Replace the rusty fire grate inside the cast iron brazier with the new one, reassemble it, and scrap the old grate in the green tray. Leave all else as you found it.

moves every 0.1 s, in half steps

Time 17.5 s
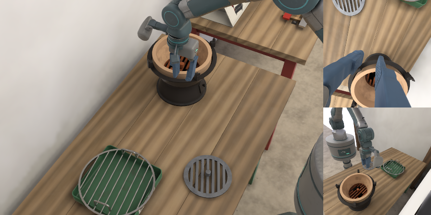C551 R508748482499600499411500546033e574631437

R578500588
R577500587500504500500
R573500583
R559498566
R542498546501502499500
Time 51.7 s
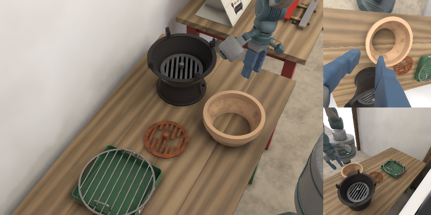C551 R569760487481596482430474433040e606619449

R548586472496500504500
R531580480
R516564490
R506540494
hold
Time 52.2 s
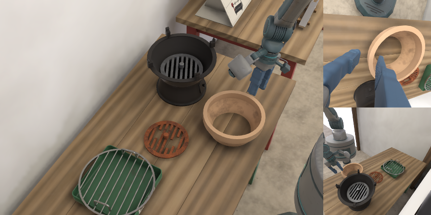C551 R574777485480596480431472434040e605629460

R501500499
hold
R500498497
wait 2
R499498496
hold
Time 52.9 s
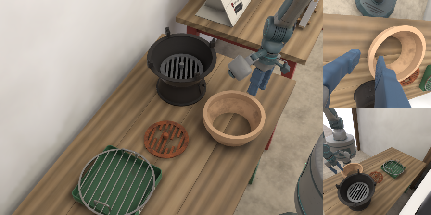C551 R574777484480596481431472434040e604629460

hold
hold
R496522493
R490550487
R487568484
R487570484
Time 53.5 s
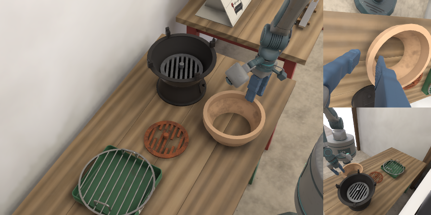C551 R572786483480596480431472434040e601635464

R489570486
R489566486
R492550489
R494534491500500500486
R499516496
